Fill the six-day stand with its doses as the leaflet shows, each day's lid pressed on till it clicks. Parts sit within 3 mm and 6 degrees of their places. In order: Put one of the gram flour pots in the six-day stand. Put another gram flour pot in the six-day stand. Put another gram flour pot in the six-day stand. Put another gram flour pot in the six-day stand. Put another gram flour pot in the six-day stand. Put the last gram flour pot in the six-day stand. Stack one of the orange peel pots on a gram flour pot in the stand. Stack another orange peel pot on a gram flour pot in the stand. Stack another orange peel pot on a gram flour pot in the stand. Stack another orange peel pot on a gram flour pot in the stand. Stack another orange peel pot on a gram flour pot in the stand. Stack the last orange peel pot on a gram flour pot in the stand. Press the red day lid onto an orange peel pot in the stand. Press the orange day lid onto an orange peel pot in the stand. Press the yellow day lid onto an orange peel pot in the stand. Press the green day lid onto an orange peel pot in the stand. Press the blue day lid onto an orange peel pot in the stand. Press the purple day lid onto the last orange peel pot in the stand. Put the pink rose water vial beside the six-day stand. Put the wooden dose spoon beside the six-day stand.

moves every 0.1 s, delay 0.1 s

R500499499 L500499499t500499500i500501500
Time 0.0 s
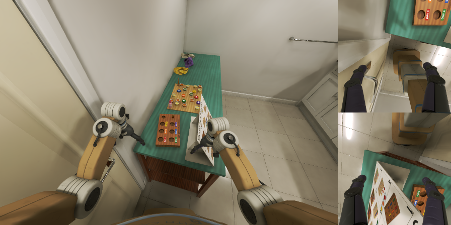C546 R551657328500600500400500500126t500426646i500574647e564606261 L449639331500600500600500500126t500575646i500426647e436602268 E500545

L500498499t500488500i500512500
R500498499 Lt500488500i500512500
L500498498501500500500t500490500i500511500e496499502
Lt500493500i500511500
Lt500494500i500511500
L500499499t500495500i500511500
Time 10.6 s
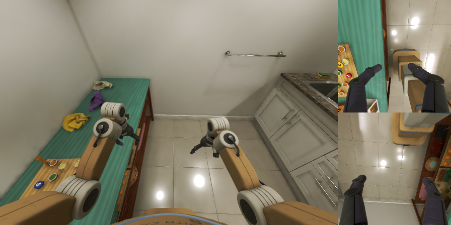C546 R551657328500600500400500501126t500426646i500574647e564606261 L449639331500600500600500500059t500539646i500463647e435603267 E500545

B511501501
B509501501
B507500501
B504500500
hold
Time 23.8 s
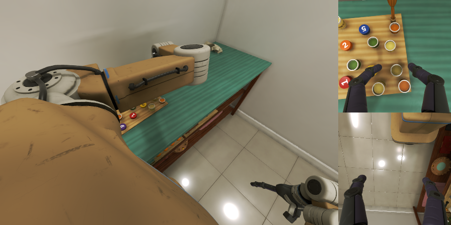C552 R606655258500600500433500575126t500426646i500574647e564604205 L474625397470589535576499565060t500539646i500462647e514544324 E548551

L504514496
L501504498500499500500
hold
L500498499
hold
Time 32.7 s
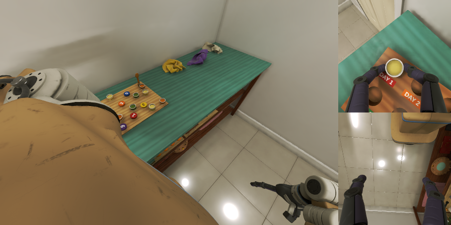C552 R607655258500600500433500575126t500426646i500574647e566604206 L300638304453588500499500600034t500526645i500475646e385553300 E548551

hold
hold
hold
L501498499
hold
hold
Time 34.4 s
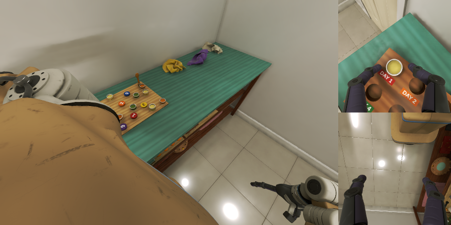C552 R607655258500600500433500575126t500426646i500574647e566604206 L301634304454589498495499600061t500539646i500461646e385550302 E548551

L531475524500493499500t500499500
L539481531500488498500
L542486532500487498500
L543489532500486498500
L542490531500486497500
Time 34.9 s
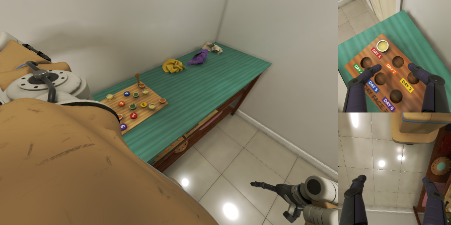C552 R607655258500600500433500575126t500426646i500574647e566604205 L318623318456589492480499598060t500539646i500462646e398539329 E548551

L543490532500486497500
L543491532500486497500
L543492532500487497500e534502523
L543493531501487498500
L542493531501487498500
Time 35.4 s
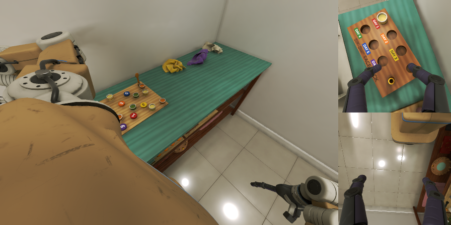C552 R607655258500600500433500575126t500426646i500574647e566604205 L341619335462591482456499590060t500539646i500462646e418543347 E548551

L542494531501486498500
L543495530501486497500
L544496530501487497500
L543498530501487498500
L543499530501487499500
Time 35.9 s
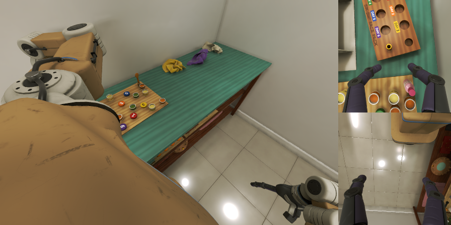C552 R606655258500600500433500575126t500426646i500574647e565604205 L364617351470592476436499577060t500539646i500462646e434540354 E548551

L543502529501487498500
L541506527501487498500
L534516523501489499500
L527526518501492499500
L515530509501495499500
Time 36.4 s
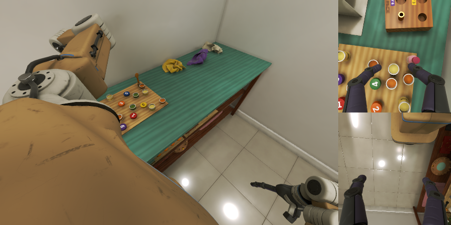C552 R606655258500600500433500575126t500426646i500574647e565604205 L385623366478593471420499560060t500539646i500462646e442536356 E548551

L505529502
L500517498
L500505498
hold
hold
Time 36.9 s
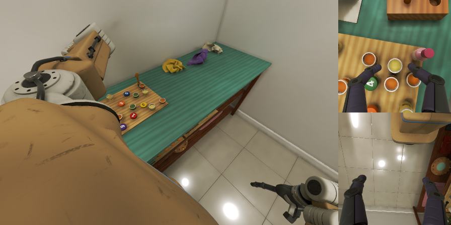C552 R606655258500600500433500575126t500426646i500574647e565604205 L388633368479593471418500558060t500539646i500462646e440541355 E548551

hold
hold
L499498498
hold
hold
L500498498
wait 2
L500506498t500495500i500505500
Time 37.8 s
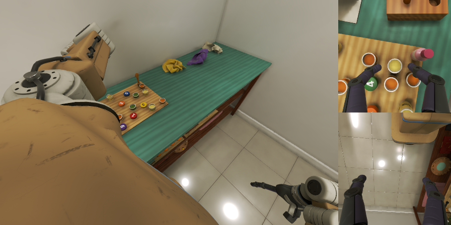C552 R606655258500600500433500575126t500426646i500574647e565604205 L388633368479593471418500558060t500539646i500462646e440541355 E548551

L500514498
L500517499t500495500i500505500
L500514499t500495500i500505500
L500508498i500505500
Lt500495500i500505500
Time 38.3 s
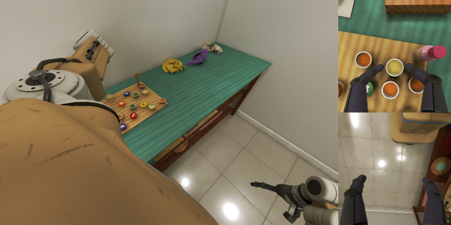C552 R606655258500600500433500575126t500426646i500574647e565604205 L388640367479593471418500558047t500532646i500468646e438546354 E548551

Lt500496500i500505500
Lt500496500i500505500
Lt500496500i500504500
Lt500501500i500501500
Lt500497499i500505499
Lt500493498i500511497
L500496499t500490497i500515496
L500483499
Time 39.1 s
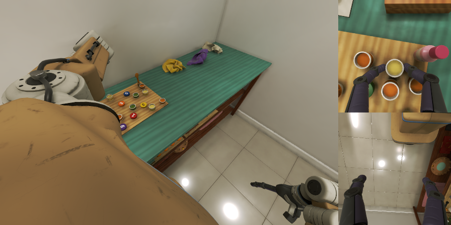C552 R606655258500600500433500575126t500426646i500574647e565604205 L388641367479593471418500558035t500527646i500474646e438546354 E548551

L500469498t500490497
L501457498t500490498
L498451496500501500500
L488455489499505500500i500514496
L476466481499510500500
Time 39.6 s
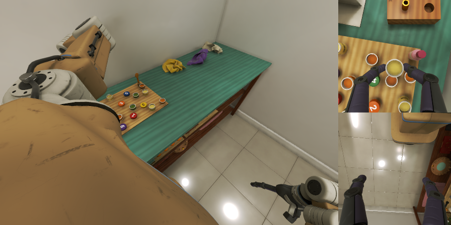C552 R606655258500600500433500575126t500426646i500574647e565604205 L387624367479594472419499558034t500526646i500475646e443536356 E548551

L466478474499515500500
L461489470500517500500
L458493468500518500500
L457495468500518500500
L457498469500518500500
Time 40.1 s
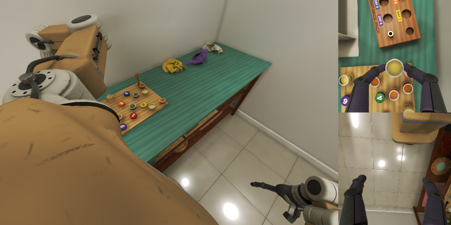C552 R606655258500600500433500575126t500426646i500574647e565604205 L369614355473594478437500578034t500526646i500475646e439536355 E548551

L458501469500518501500
L458504469500518501500
L458506470500518500500
L458507470500517500500
L458508470501517501500
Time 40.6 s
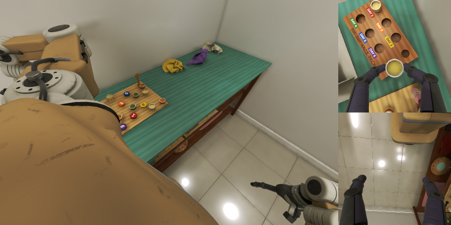C552 R606655258500600500433500575126t500426646i500574647e565604205 L346616340467594488466500594034t500526646i500475646e421540349 E548551

L457508471501518501500
L457509471500518501500
L457511471500518500500
L459513473501517500500
L466515476501514501500
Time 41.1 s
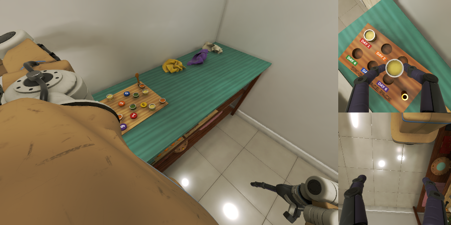C552 R607655258500600500433500575126t500426646i500574647e566604205 L323622325465594499498501600034t500526646i500475646e399539331 E548551

L476515482501510501500
L488509491501506501500
hold
hold
hold
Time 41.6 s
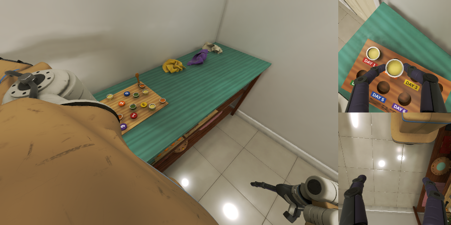C552 R607655258500600500433500575126t500426646i500574647e566604206 L312628318465593505514500599034t500526646i500475646e389543313 E548551

hold
hold
hold
L501499500
hold
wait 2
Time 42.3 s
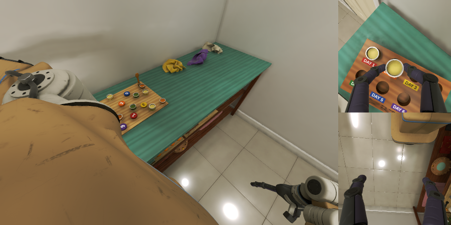C552 R607655258500600500433500575126t500426646i500574647e566604205 L312628319465593505514500599034t500526646i500475646e389543314 E548551

L500507499
L500516499
L500516499
L501513498
L501512499
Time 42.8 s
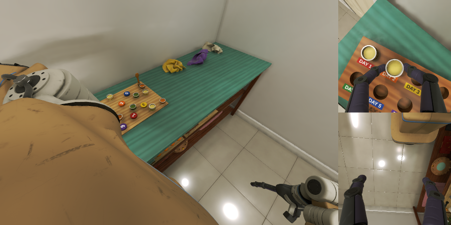C552 R607655258500600500433500575126t500426646i500574647e566604205 L312634319465593505514500599034t500526646i500475646e388546311 E548551

L501511499500500500500
L502507499
hold
hold
L502501499
hold
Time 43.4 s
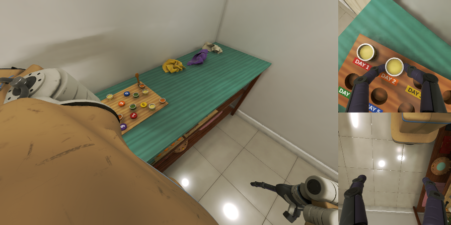C552 R607655258500600500433500575126t500426646i500574647e566604206 L312637319464593505514500599034t500525646i500475646e387549309 E548551

L503500499
hold
hold
L502499499
L502498499
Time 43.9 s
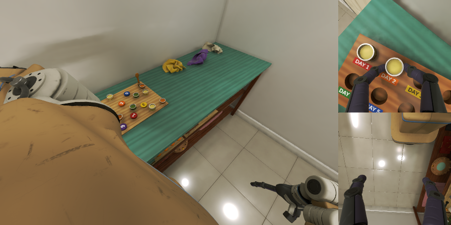C552 R607655258500600500433500575126t500426646i500574647e566604206 L312637319464593505514500599034t500525646i500475646e388549310 E548551

hold
hold
L502498499500501500500t500495499i500507499
L502498499500502500500t500501500i500501500
L501497499500503500500t500502500i500498500
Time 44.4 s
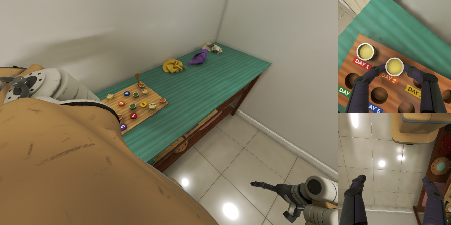C552 R607655258500600500433500575126t500426646i500574647e566604205 L313637319465593505514500599034t500526646i500475646e388549310 E548551

L501497498500503500500t500504500i500496500
L501496498500503500500t500510500i500490500
L501493499t500511500i500489500
L503483501500498500500t500507500i500492500
L507474504500495500500t500503500
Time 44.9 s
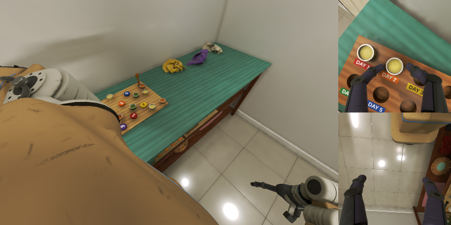C552 R607655258500600500433500575126t500426646i500574647e566604205 L313636319465593507519500598053t500536646i500466647e388548311 E548551

L522474512500497499500
L537478519
L545482524500501499500
L547485526
L547487526500502498500
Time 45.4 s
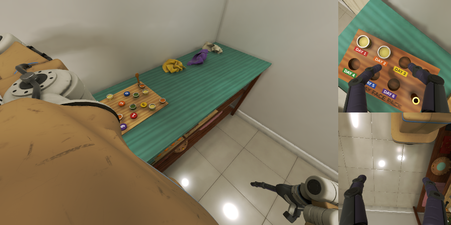C552 R607655258500600500433500575126t500426646i500574647e566604205 L326625326465593506516500599059t500539646i500462647e400540332 E548551

L546488526499502498500e542503533
L547488526499502498500
L545489525
L546489527500502498500
L546489527
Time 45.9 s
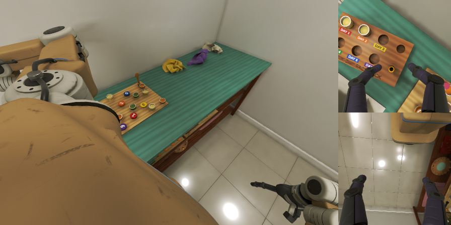C552 R607655258500600500433500575126t500426646i500574647e566604205 L351618340466594506518500598059t500539646i500462647e424540350 E548551

L545491526499502498500
L546493527499502498500e547490511
L546494528500502498500e547488507
L546493528
L546494527500502499500
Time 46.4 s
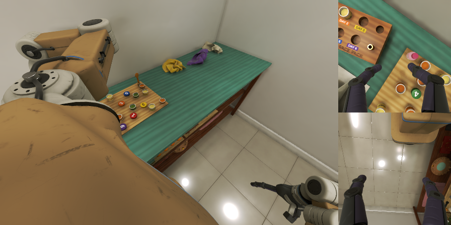C552 R606655258500600500433500575126t500426646i500574647e565604205 L375615355469595507522500598059t500539646i500462647e448537356 E548551

L546495527500502499500
L545495527500502499500
L546495528500502498500
L546496528
L546496528499502499500
